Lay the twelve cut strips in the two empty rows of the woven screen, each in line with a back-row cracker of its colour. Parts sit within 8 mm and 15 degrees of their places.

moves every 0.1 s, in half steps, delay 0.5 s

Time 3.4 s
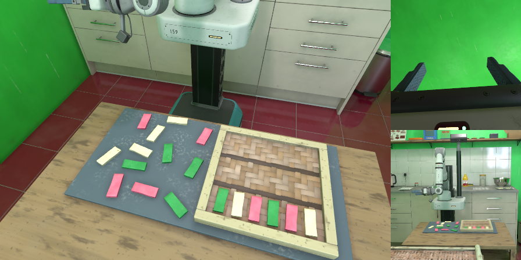C548 R415555415404507525474466410110e481465432

hold
R500502502
R503508504499502496500
R508520509498506488500
R512534512496508480500
R519548517493512473500
R530560517490514465500
R543572514487516460500
R557580510481518453500
R571586501476520447500
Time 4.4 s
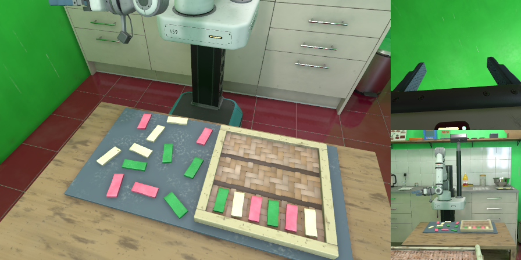C548 R416558416405513528469467411110e481465432

R587588488469520445500
R600586469463520442500
R610578447457520441500
R614564424449520442500
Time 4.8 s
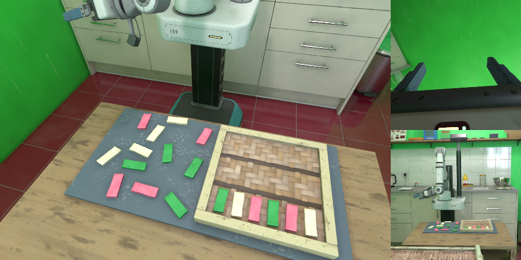C548 R424572419415539535452470417110e483464434

R616546401441520446500
R609524384436520451500
R597502372431522458500
R583488377432530464500
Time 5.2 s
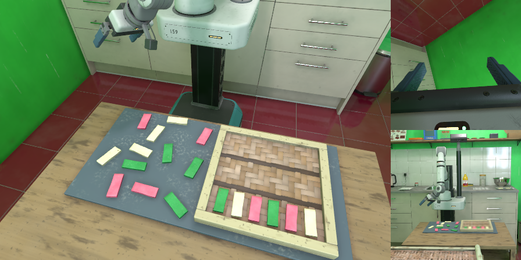C548 R446592413448581528428477434110e485462436

R567484400441538468500
R549484422448542473500
R529480436453544478500
R513478447458546483500
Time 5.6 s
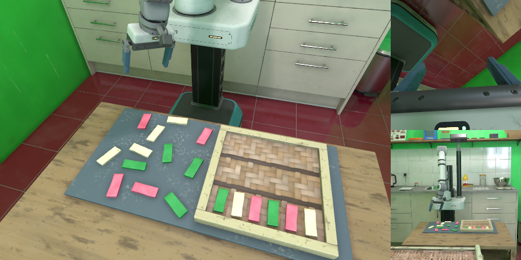C548 R469598390482598492413480455110e487460439

R498476456461544489500
R487474464466542492500
R479476475471538495500
R475478484475532498500
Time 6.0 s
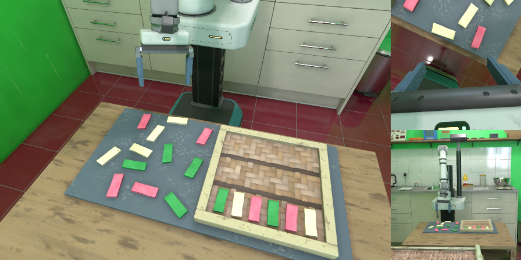C548 R479594371494590458401488489110e489460440

R476480490482526499500
R479484494486522501500
R486488499490516502500
R492494499494510501500
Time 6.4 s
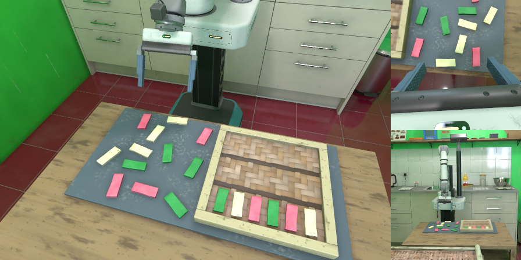C548 R478589364485579441402495518110e491460439

hold
R498500500
hold
hold
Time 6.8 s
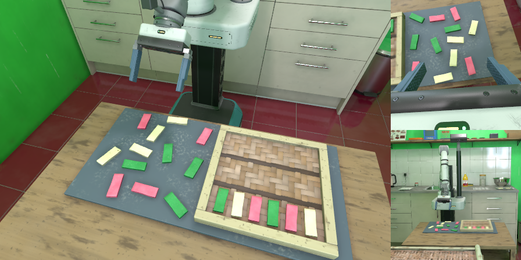C548 R473585362474571435407499537110e492460439

R499504494500500500460
R499510486500502500460
R498520478500504500460
R499526472500504500460
R498532466498504500460
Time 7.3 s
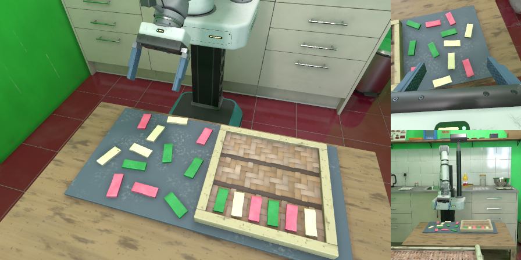C548 R472585362472570435408500539110e492460439

R498538466498506500460
R496544468500506500462
R497544472
R498542480500502500500
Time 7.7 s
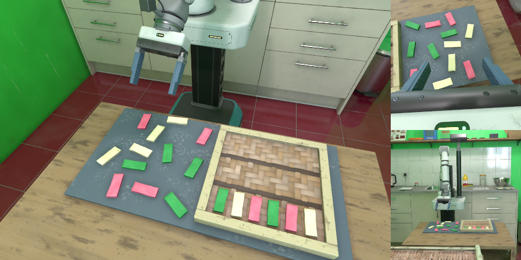C548 R472588359471570435409500541084e492463433

R500540488
R501530494
R500520498
hold
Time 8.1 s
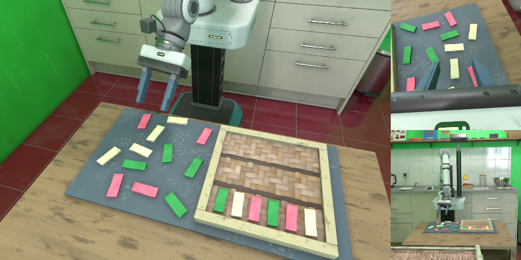C548 R471597351468570436410500544044e492471423

hold
hold
hold
R500512498
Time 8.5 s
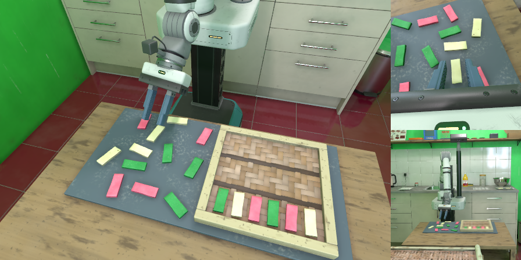C548 R471604349468570436411500545033e492476417

R499526494500498500500
R497532492
R497528494
R500520498
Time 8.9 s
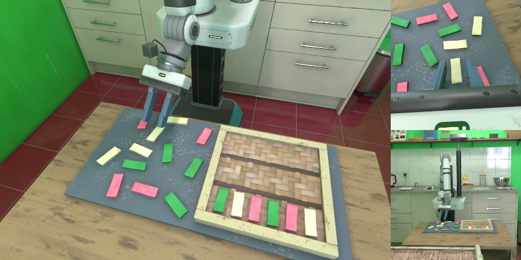C548 R471604349468570436411500545033e491476416

R500510500
R500504502
hold
hold
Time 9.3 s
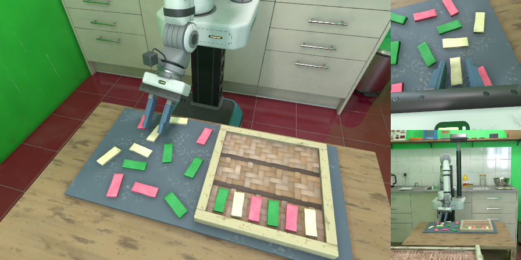C548 R471611348469570436410500544033e491481412

R500500500500500500487
hold
hold
hold
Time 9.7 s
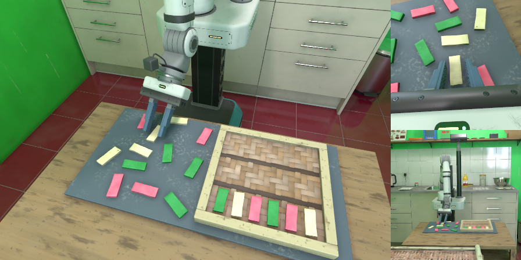C548 R471612348469570436410500544033e491482411

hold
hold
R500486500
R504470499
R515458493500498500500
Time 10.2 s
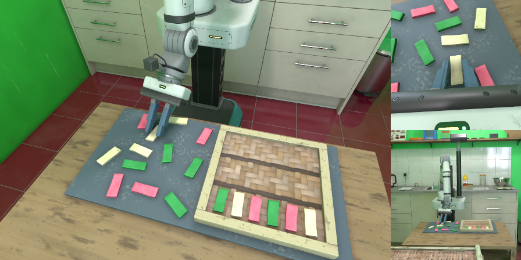C548 R471612348469570436410500544022e491482411

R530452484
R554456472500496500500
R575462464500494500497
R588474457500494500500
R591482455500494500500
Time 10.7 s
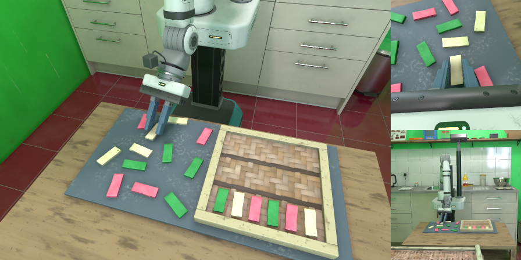C548 R471608348469570436410500544022e492478414

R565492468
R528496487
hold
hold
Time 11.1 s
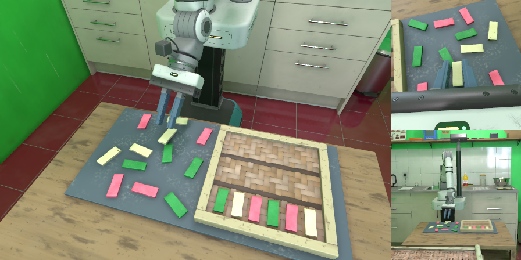C548 R484599342471570435409500541019e500474418

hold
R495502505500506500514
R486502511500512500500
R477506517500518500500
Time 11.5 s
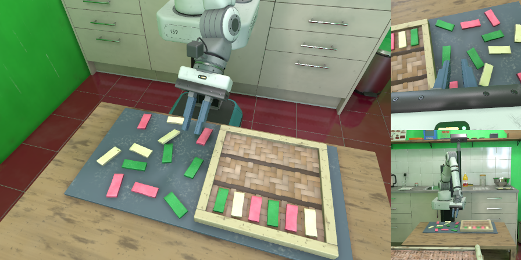C548 R495597336472570434408500539019e505475418

R469508520500524500500
R462512525500530502500
R461514530500532502500
R461516530498532500500
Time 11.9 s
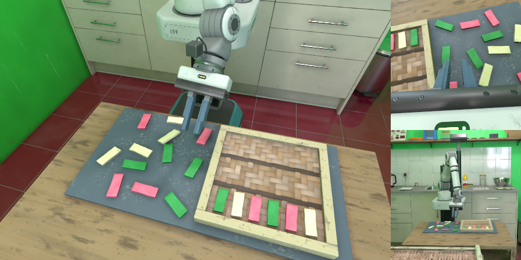C548 R494598337469570436410500543021e505475418

R466518525498528500500
R475520517500520502500
R486518511500512502500
R493510505500506500500
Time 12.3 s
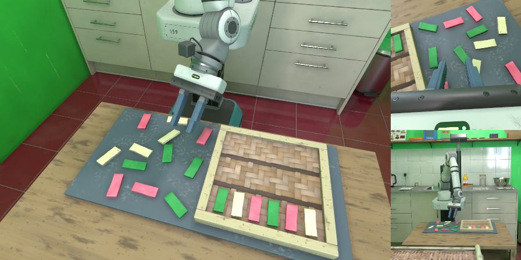C548 R487600342459570442418500558033e505476416

hold
hold
hold
R498512498
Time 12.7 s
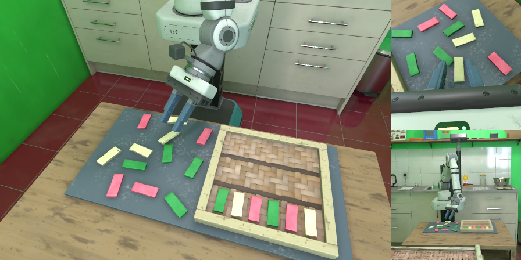C548 R481604346448570450430500572033e506479413

R496524499500502500500
R495532497
R498528498
R500520498
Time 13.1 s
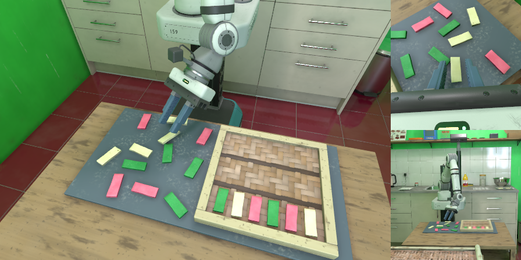C548 R480605346448570450431500572033e505480413

R500510500
R500504500
hold
hold
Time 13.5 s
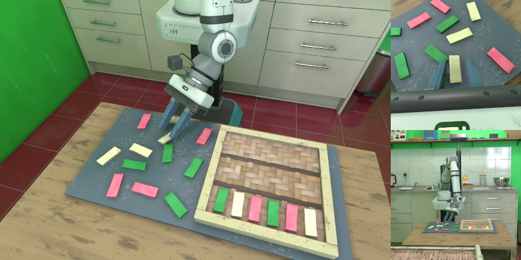C548 R479611346448570451432500573033e505484409

R500498500500500500485
hold
hold
hold
hold
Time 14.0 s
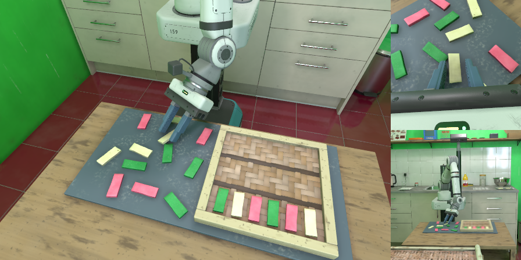C548 R479612346448570451432500573033e506485408

hold
hold
hold
R500486500
R502472500
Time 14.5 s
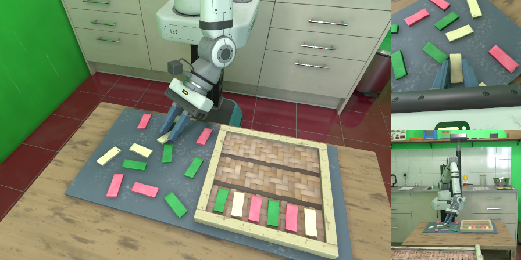C548 R479612346448570451432500573022e506485408

R515458493500498500500
R532452484500494500500
R555454469500488500500
R576462460500484500500
R589476453500480500500
R595484450500480500500
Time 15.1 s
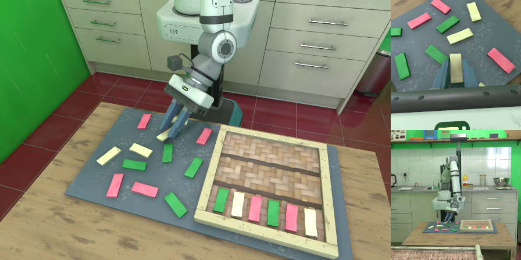C548 R482605345448570450431500572022e506481412

R595490452500480500500
R595494452500478500500
R595498452500478498500
R595500450500480498500
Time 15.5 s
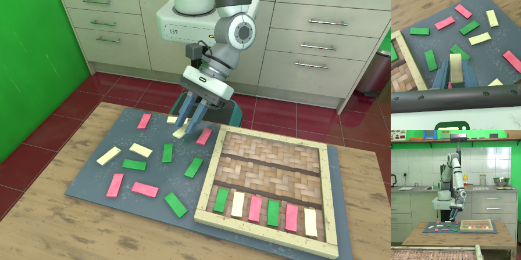C548 R495599338453570445424500565022e512478416

R593504450500480500500
R595506452500478500500
R595510452498478500500
R591512453498480500500
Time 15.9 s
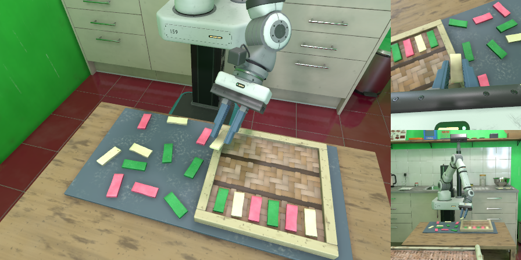C548 R516597328462570439415500553022e520482415

R584512458500482498500
R571512465500484498500
R552510474500488500500
R533510482500492500500
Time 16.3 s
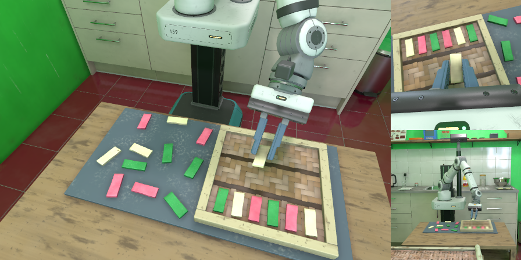C548 R538599316472570434407499538022e528488412

R517504491
hold
hold
hold
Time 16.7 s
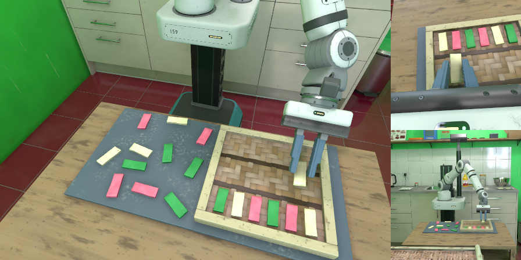C548 R551601310479570432404500529022e534496409

R500500500
R500502500
R502512500
R502522500
R502528500
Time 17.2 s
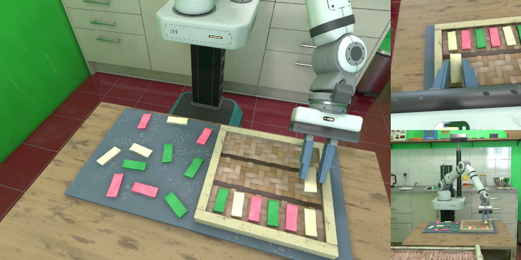C548 R553602309480570431404500527022e534497408

R502526500
R502520500
R502510498
hold
hold
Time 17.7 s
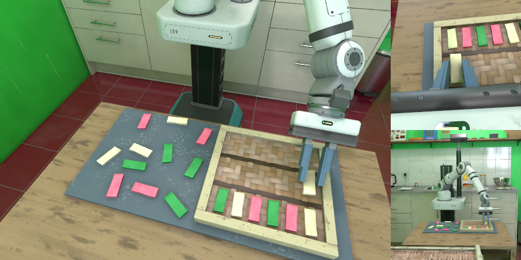C548 R554606308480570431404500527022e535500407

R502502500500500500510
R500502500500500500504
hold
hold
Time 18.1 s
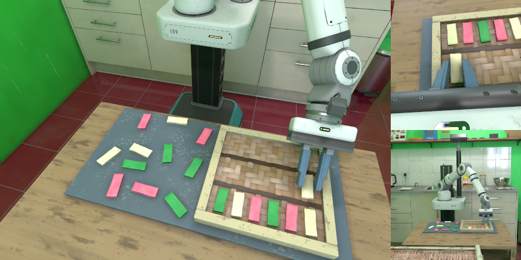C548 R554608308480570431404500527022e536502406

hold
hold
hold
hold
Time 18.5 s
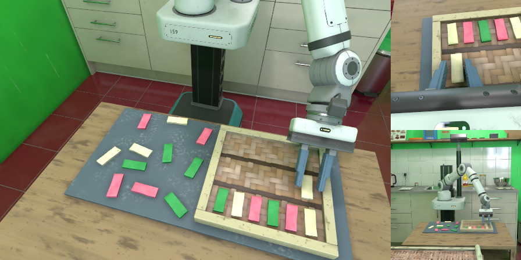C548 R554609308480570431404500527027e536502406

R502486500
R498472502
R482464513500502500500
R461464530500504500507
R437474546500506500500
R421482559500508500500
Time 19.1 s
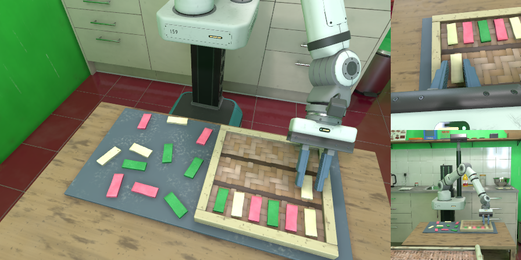C548 R554608308480570431404500527026e536501406

R412492565500508500500
R411498567502508500500
R411502567502510500500
R413504567500510500500
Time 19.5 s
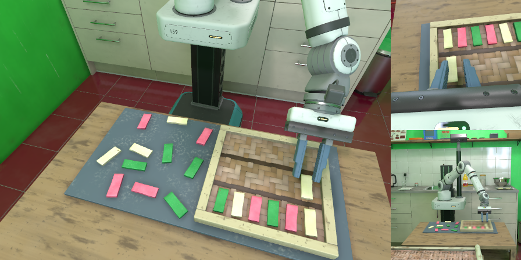C548 R546601314479570431405500530027e532492410

R412508565500510500500
R414512565500508500500
R423514559500508500500
R434514551502508502500
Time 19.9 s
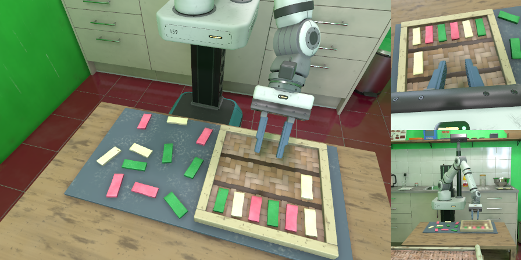C548 R530600326476570433406500534033e523483415

R450512536
R468508524500504500500
R484504513
hold
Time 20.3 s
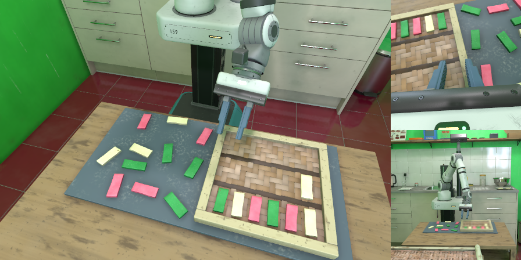C548 R512602339472570434408501540033e516478417

hold
hold
R499514496500498500495
R499526494
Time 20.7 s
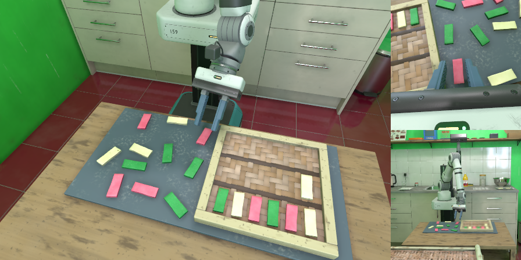C548 R502604346469570436410500543033e512477417

R499532494
R501528496
R500518498
R500510500
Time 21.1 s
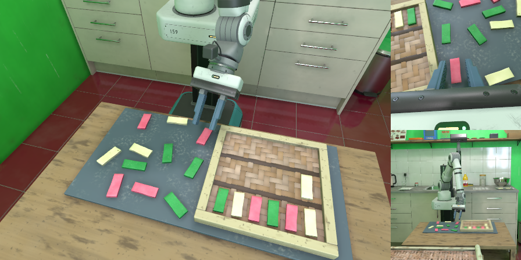C548 R502605346469570435410500543033e512478416

R500504500
hold
hold
R500500500500500500490
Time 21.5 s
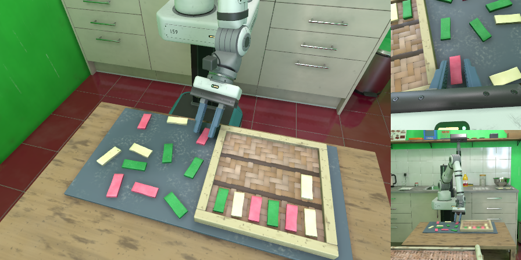C548 R502611345470570435410500543028e513483412

hold
hold
hold
hold
hold
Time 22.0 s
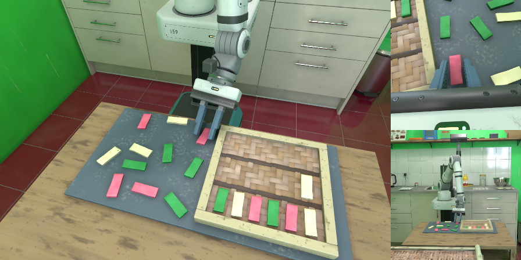C548 R502612345470570435410500543028e513483411

R500486500
R502470500
R509456492500498500500
R521452482
R544456463500496500500
